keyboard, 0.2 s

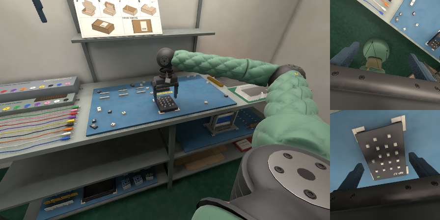R 4 398 642, 0 100 0, -95 0 -32, 102. L -351 22 375, 0 100 0, 77 0 64, 110. Base. Camera 459, 0 60 80, 100 0 0

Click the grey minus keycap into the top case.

R> a2 r9 e1 x40
